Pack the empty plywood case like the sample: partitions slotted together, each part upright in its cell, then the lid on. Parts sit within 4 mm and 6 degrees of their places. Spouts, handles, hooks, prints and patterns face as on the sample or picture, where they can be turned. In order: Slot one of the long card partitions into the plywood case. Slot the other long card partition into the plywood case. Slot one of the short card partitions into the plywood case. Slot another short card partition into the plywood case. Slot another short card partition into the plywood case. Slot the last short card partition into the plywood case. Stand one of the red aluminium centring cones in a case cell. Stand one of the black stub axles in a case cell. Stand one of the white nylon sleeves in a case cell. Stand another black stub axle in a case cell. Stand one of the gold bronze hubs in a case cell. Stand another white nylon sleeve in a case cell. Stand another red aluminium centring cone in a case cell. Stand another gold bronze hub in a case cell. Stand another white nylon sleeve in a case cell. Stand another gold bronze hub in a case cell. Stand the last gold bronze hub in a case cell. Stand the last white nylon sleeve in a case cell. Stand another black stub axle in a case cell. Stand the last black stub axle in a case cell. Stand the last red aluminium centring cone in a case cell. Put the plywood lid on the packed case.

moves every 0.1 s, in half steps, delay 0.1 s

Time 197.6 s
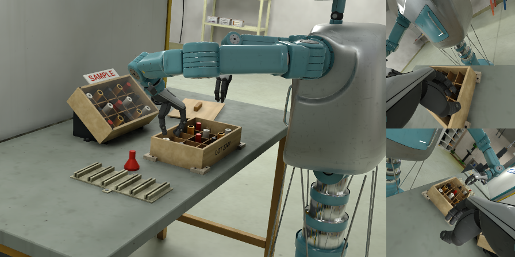C518 R535628741500600500468500405025t515526624i523567625m506567625e606580782 L494633642498600496413496451024t515473624i524434625m506434625e516565580

B497481564
B497479568
B496478572
B496478575
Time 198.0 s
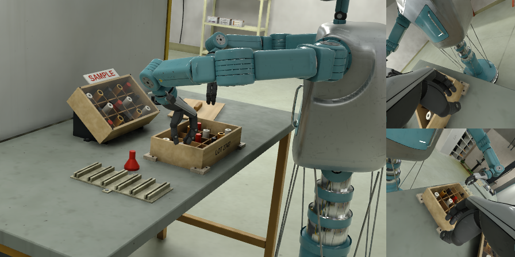C518 R524628728500600500488500401025t515526624i523567625m506567625e585580782 L505633623498600496424496435024t515473624i524434625m506434625e540565566

B497477578
B497476579
B497476579
B496476579
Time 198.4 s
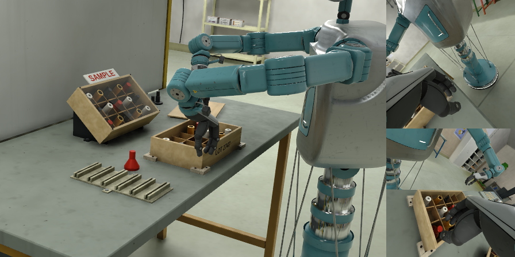C518 R516628709500600500513500401025t515526624i523567625m506567625e561580777 L523633603499600495443496418024t515473624i524434625m506434625e570565556

B496477579
B497477577
B497478574
B497479571
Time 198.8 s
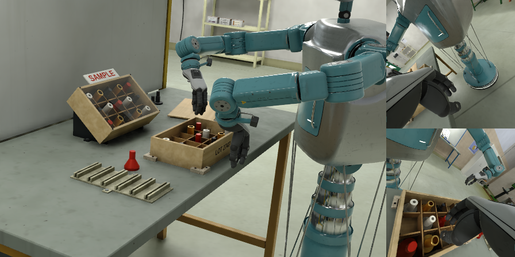C518 R512628689500600500537500407025t515526624i523567625m506567625e540580766 L545633588501600495464496407024t515473624i524434625m506434625e602565554

B497480567
B497481562
B497483556
B497485550
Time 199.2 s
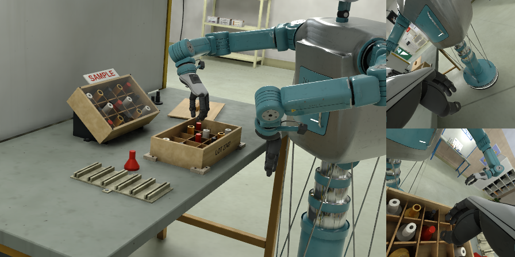C518 R513628673500600500555500416025t515526624i523567625m506567625e525580754 L565633580502600496484496401024t515473624i524434625m506434625e627565558

B498487544
B498489537
B498491529
B499494521
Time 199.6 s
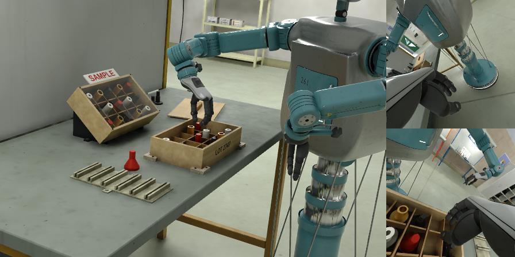C518 R515628662500600500565500424025t515526624i523567625m506567625e517580745 L579633577502600496497496400024t515473624i524434625m506434625e642565563

B499496514
hold
hold
hold
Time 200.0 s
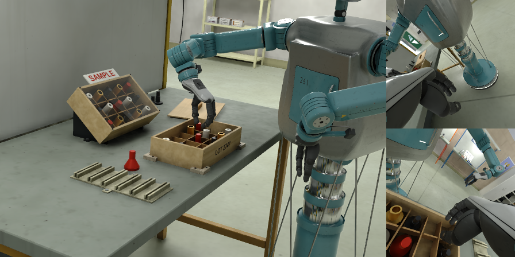C518 R516628660500600500568500427025t515526624i523567625m506567625e515580743 L583633576502600496500496400024t515473624i524434625m506434625e644565564

hold
R495500515500506500500t500498500i500502500m500503500
R491498535500512500500
R487498560500518500500
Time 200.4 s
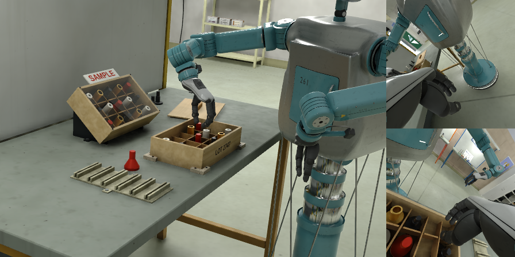C518 R515628662500600500565500424027t515526624i523568625m506568625e516580748 L583633576502600496500496400024t515473624i524434625m506434625e644565564

R480498579500524500500
R476496592500530500500
R473496600500532500500
R470496603500534500500
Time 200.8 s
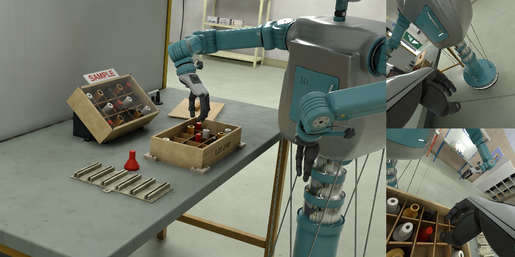C518 R511627680499600500550500413030t515524624i523569625m506570625e520578769 L583633576502600496500496400024t515473624i524434625m506434625e644565564

R468498602501534498500e541472595
R464498600501534498500e545468586
R459496598500534500500
R457496597500534500500
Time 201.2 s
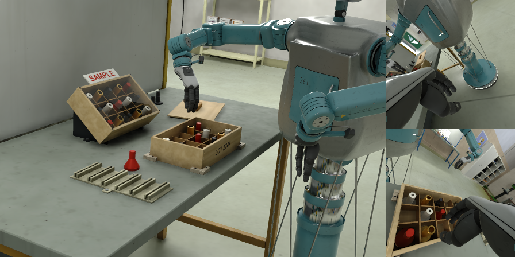C518 R504626702500600500526500403030t515524624i523569625m506570625e530572788 L583633576502600496500496400024t515473624i524434625m506434625e644565564

R455498596500534500500
R452498593500534500500
R449496591500534500500
R444496591502534501500
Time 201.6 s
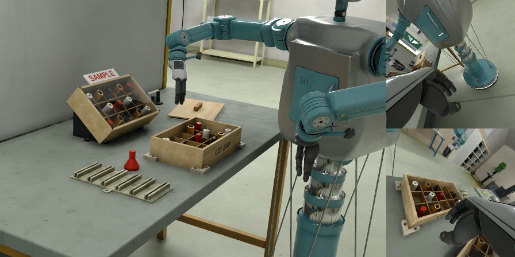C518 R494626722500600499500499400030t515524624i523569625m506570625e540567799 L583633576502600496500496400024t515473624i524434625m506434625e644565564

R440496589502534501500
R439498587500534500500
R439498587500536500500
R437496583500536500500
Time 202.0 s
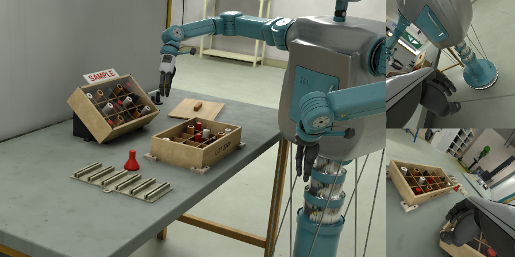C518 R481625742500600500474500403030t515524624i523569625m506570625e545564802 L583633576502600496500496400024t515473624i524434625m506434625e644565564

R436498581500534500500
R433508577502532501500
R431520572502532501500
R432538564502530501500
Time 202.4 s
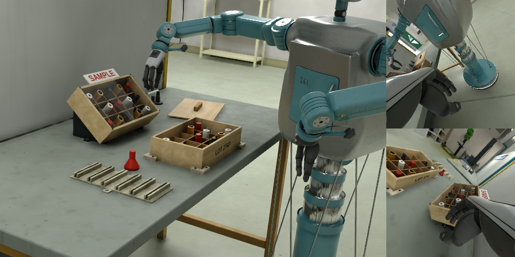C518 R467626760500600499450500413030t515524624i523569625m506570625e543566801 L583633576502600496500496400024t515473624i524434625m506434625e644565564

R435552557502526501500
R446554548502522501500
R457546538502518501500
R472534523502512501500
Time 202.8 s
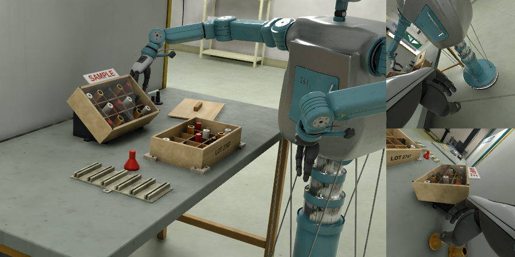C518 R455636772500600500435500424030t515524624i523569625m506570625e536572794 L583633576502600496500496400024t515473624i524434625m506434625e644565564

R486526511
R494514504500502500500
hold
hold
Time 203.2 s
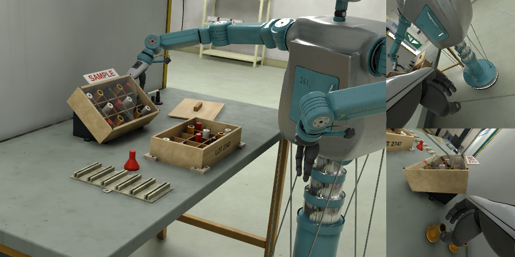C518 R452640774501600500432500427030t515524624i523569625m506570625e534574792 L583633576502600496500496400024t515473624i524434625m506434625e644565564

hold
R500512500
R500526500501500503500e497502497
R502530501
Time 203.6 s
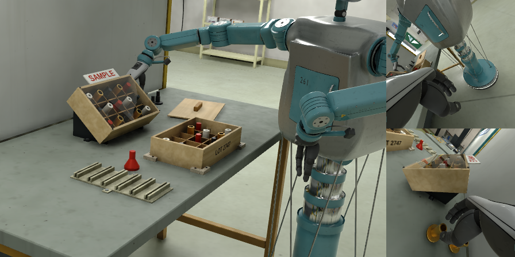C518 R452643774500600500432500427030t515524624i523569625m506570625e534575791 L583633576502600496500496400024t515473624i524434625m506434625e644565564

R502526501
R502518501
hold
hold
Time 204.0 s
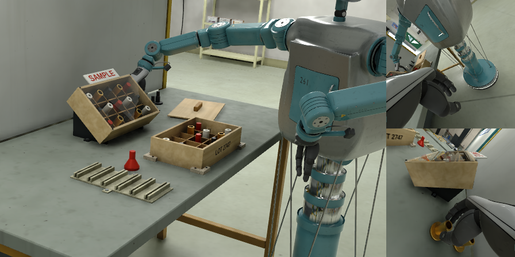C518 R452647774499600500432500427030t515524624i523569625m506570625e533576791 L583633576502600496500496400024t515473624i524434625m506434625e644565564

Rt500503500i500499500m500498500
Rt500505500i500497500m500496500
Rt500505500m500496500
Rt500505500i500497500m500496500
Rt500504500i500497500m500496500
Rt500504500m500496500
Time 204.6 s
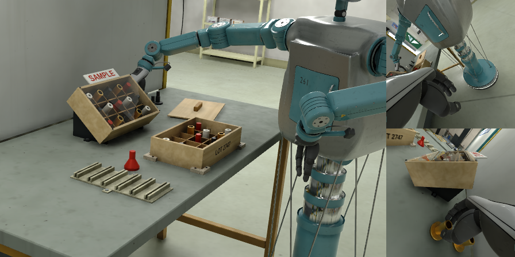C518 R452647774499600500432500427020t515530624i523566625m506565625e533576791 L583633576502600496500496400024t515473624i524434625m506434625e644565564

Rt500499500i500497501m500501500
Rt500504499i500501500m500499499
Rt501511497i500498499m500496498
Rt502517495i499495498m500493497
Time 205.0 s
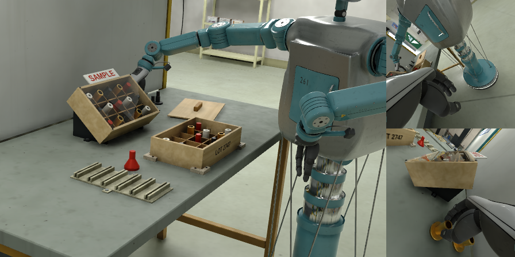C518 R452647774499600500432500427019t515530625i524565625m506565625e533576791 L583633576502600496500496400024t515473624i524434625m506434625e644565564

Rt501515495i499493498m499492497
hold
hold
R500492500i499493498
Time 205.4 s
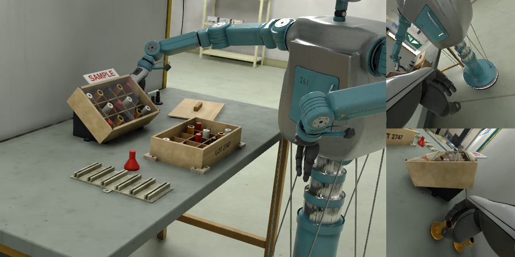C518 R452647774499600500432500427016t516533624i524565625m506564625e533576791 L583633576502600496500496400024t515473624i524434625m506434625e644565564

R501484498
R509478491
R521476478
R540472463
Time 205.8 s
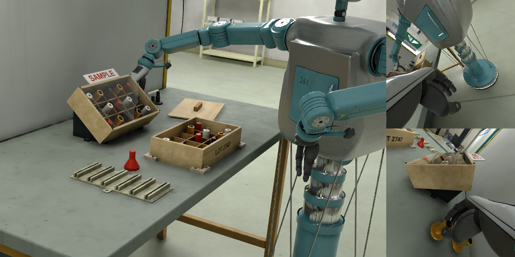C518 R453644773500600501432500427016t516533624i524565625m506564625e536573794 L583633576502600496500496400024t515473624i524434625m506434625e644565564

R556468448
R567464438
R571462433
R572462431
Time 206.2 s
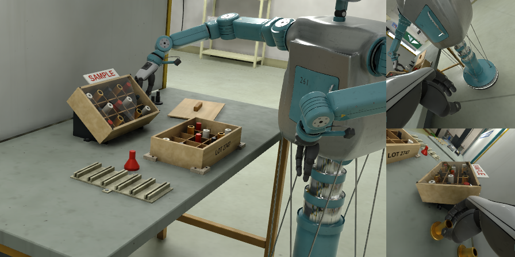C518 R465637761499600501432500427016t516533624i524565625m506564625e545565803 L583633576502600496500496400024t515473624i524434625m506434625e644565564

R573462430
R572464427
R567466423
R564474419
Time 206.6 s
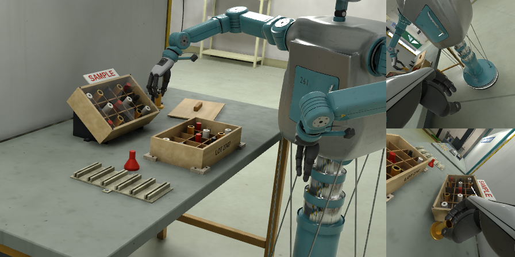C518 R481629746499600501432500427016t516533624i524565625m506564625e551560806 L583633576502600496500496400024t515473624i524434625m506434625e644565564

R563482417
R562488414
R559492412
R557492412
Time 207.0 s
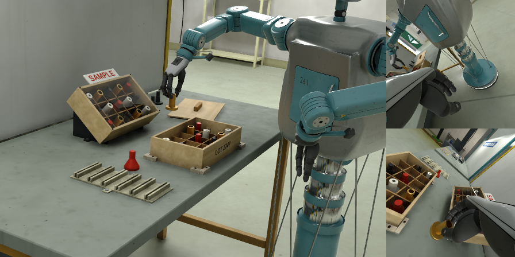C518 R494625728499600501432500427016t516533624i524565625m506564625e548562804 L583633576502600496500496400024t515473624i524434625m506434625e644565564

R553492410498500499500t499513496i499492498
R550496408
R547498405e439544440
R545500404e436542428
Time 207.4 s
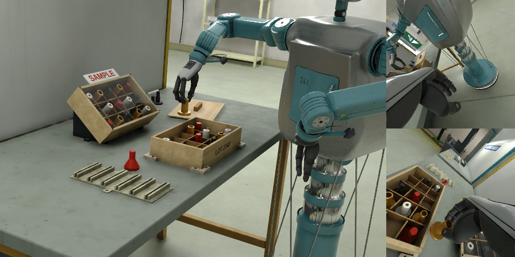C518 R505624708499600500432500427016t514533624i524564625m506564625e536570795 L583633576502600496500496400024t515473624i524434625m506434625e644565564

R543498403e437542415
R539500403e442544404
R533500401e448542396
R530502399e456536388
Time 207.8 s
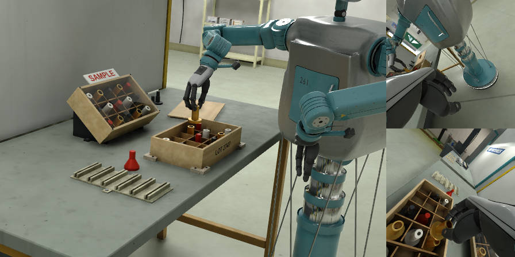C518 R514624687499600500432500427016t514532624i524564625m506564625e523580775 L583633576502600496500496400024t515473624i524434625m506434625e644565564

R530500399
R528500407
R525500419t502514496
R518500440
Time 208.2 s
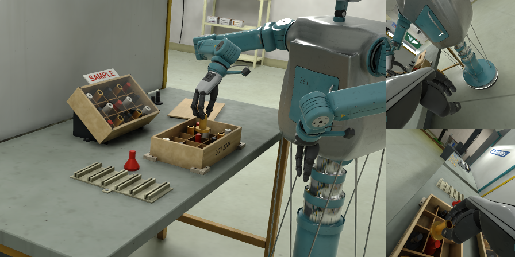C518 R520625666500600500432500427016t514532624i524564625m506564625e518586752 L583633576502600496500496400024t515473624i524434625m506434625e644565564

R511500461
R504500480
hold
hold
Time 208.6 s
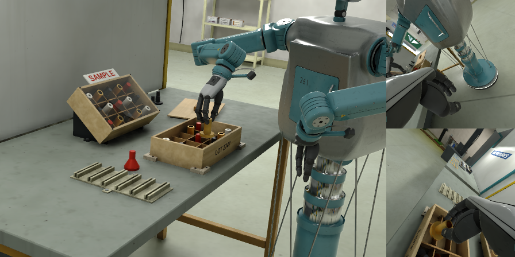C518 R522625658499600500432500427016t515532624i524564625m506564625e517587746 L583633576502600496500496400024t515473624i524434625m506434625e644565564

hold
hold
R502512501
R501526503498500499500
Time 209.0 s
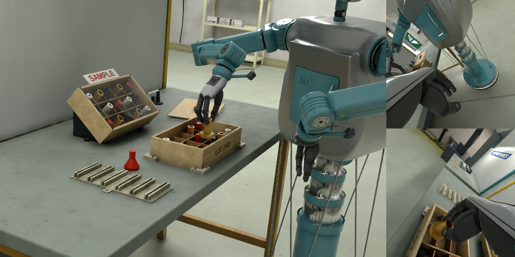C518 R522626658499600500432500427016t515532624i524564625m506564625e517587746 L583633576502600496500496400024t515473624i524434625m506434625e644565564

R499542502
R498554499e508520508
R500558500e508520506
R502554501
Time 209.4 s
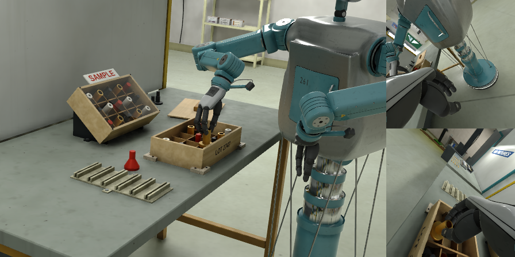C518 R522637658500600499432499427016t515532624i524564625m506564625e519592748 L583633576502600496500496400024t515473624i524434625m506434625e644565564

R502542501
R500530500
R500520500
R500512500
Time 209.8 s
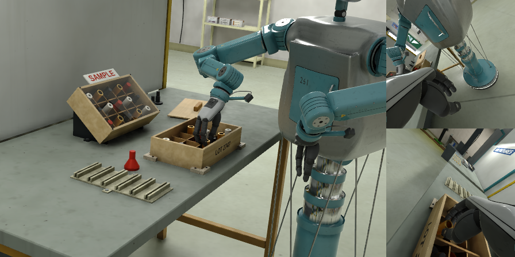C518 R522644658500600499432499427016t515532624i524564625m506564625e521595748 L583633576502600496500496400024t515473624i524434625m506434625e644565564

R500504500
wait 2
R500502500t501507498i499496499m500496499
Rt500501500i500499500m500499500
Rt500499500i500501500m500501500
R500504500t500499500i500502500m500502500
Rt500498500i500503500m500503500
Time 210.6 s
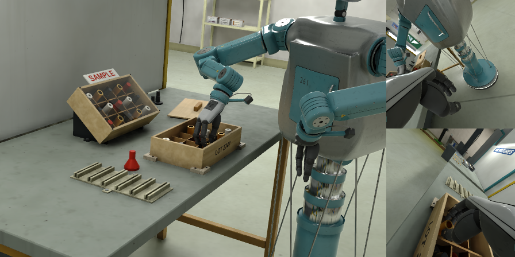C518 R522645658500600499432499427019t514530624i524565625m506565625e521596748 L583633576502600496500496400024t515473624i524434625m506434625e644565564

Rt500498500i500503500m500503500
R500496500
R499482502t500497500i500499500m501500500
R496466509500502500500t501496500i500501500m500501500
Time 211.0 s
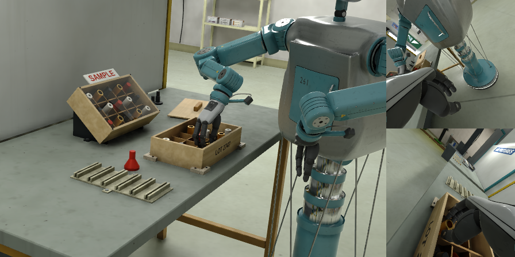C518 R522645658500600499432499427025t514528624i524568625m506568625e521595749 L583633576502600496500496400024t515473624i524434625m506434625e644565564

R488460532500506500500m500501500
R477460556500512500500i500502500
R469470578500516500500t500499500e502466573
R463480593500520500500
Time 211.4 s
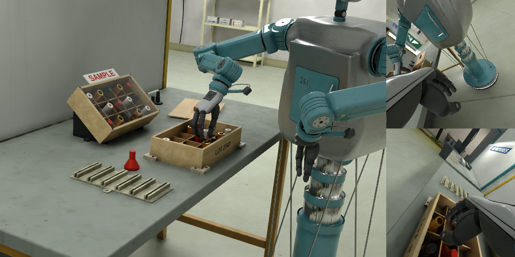C518 R518636667500600499428499431029t515525624i524569625m506569625e520590759 L583633576502600496500496400024t515473624i524434625m506434625e644565564

R460484600500520500500
R460486600501520498500
R456486599503522499500
R454486598502522501500
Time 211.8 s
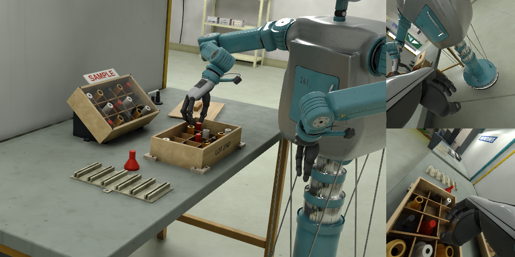C518 R510633689500600499418499443029t515525624i524569625m506569625e526582779 L583633576502600496500496400024t515473624i524434625m506434625e644565564

R453486595500520500500
R450484594500520500500
R445484594500522500500
R445486594500522500500
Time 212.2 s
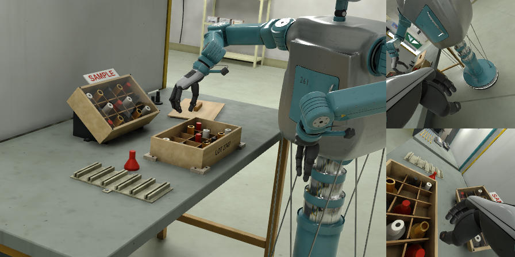C518 R499629710499600499410499457029t515525624i524569625m506569625e536572794 L583633576502600496500496400024t515473624i524434625m506434625e644565564

R446486592502520501500
R442484590502520501500
R439484589500522500500
R437486588500522500500
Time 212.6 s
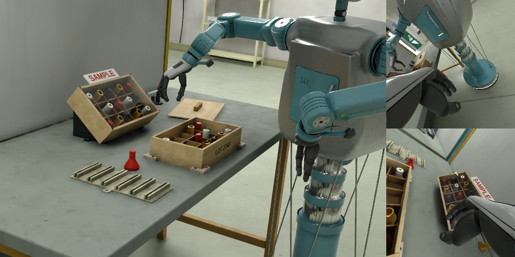C518 R487626730499600500404499471029t515525624i524569625m506569625e545564802 L583633576502600496500496400024t515473624i524434625m506434625e644565564

R435488587500522500500
R434490584500522500500
R431502581502520501500
R428514577502520501500
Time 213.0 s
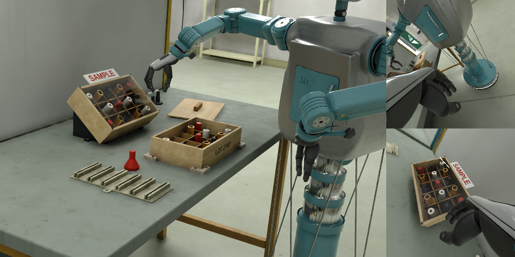C518 R473624749500600499401500487029t515525624i524569625m506569625e547562804 L583633576502600496500496400024t515473624i524434625m506434625e644565564

R427524575500520500500
R426530572500520500500
R423534569502520501500
R422534568502520501500
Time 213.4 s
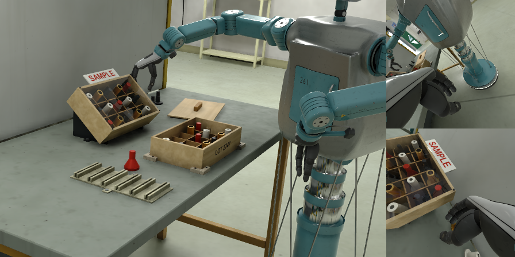C518 R457629765500600499400500502029t515525624i524569625m506569625e542566800 L583633576502600496500496400024t515473624i524434625m506434625e644565564

R422532566502520501500
R425530565502520501500e457530454
R434526554501518503500
R446520542501512503500
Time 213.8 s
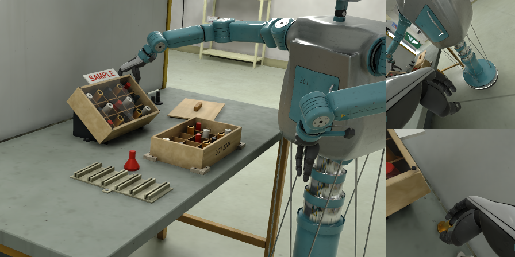C518 R441636780501600500402501517029t515525624i524569625m506569625e533573791 L583633576502600496500496400024t515473624i524434625m506434625e644565564

R466520527502508501500
R483516514
R494510504
hold
